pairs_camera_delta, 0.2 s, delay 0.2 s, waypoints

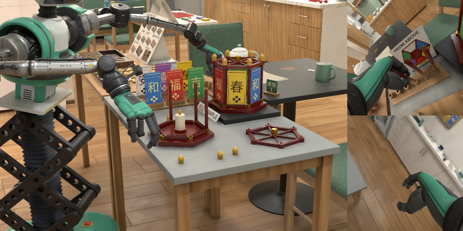R -84 68 1332, 4 95 30, 77 16 -62, 50, tips 15 14 124, 24 79 125, 6 80 125, -10 40 66, -22 39 59. L 186 -204 2266, 3 95 31, -94 13 -30, 4, tips 16 -38 125, 24 -57 126, 6 -56 126, -10 -41 59, -21 -40 54. Base. Camera 1398, -3 -95 -32

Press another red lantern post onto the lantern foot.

R: position x=+0 y=+0 z=+0 rotation rx=+0.0 ry=-0.2 rz=+0.2 grip=+1 thumb thumb_x=+0 thumb_y=-1 thumb_z=+0 index index_x=+0 index_y=+0 index_z=+0 middle middle_x=+0 middle_y=+1 middle_z=+0 ring ring_x=+0 ring_y=+0 ring_z=+0 little little_x=+0 little_y=+0 little_z=+0 | L: position x=-3 y=-100 z=-36 rotation rx=-0.2 ry=+0.7 rz=+0.4 grip=-4 thumb thumb_x=+0 thumb_y=-7 thumb_z=-2 index index_x=-1 index_y=+4 index_z=-2 middle middle_x=+0 middle_y=+3 middle_z=-1 ring ring_x=-1 ring_y=-2 ring_z=-2 little little_x=+0 little_y=-1 little_z=-1 | base forward=+0 left=+0 turn_left=+0.0
